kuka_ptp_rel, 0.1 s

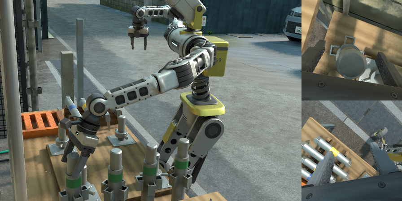R joints 51 120 -38 135 109 -99 -43, 198 -424 444, -12 -17 -98, -91 41 4, 64. L joints 86 56 -107 49 -84 49 -167, 582 552 262, 39 14 -91, 33 -94 0, 90. Torso joints 413. Base. Camera 564 1470 814, -22 -91 -34, -98 21 6

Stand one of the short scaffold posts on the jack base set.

L: PTP_REL {A1 -0.06, A2 -0.01, A3 -0.03, A4 0.04, A5 -0.02, A6 -0.09, A7 0.07}
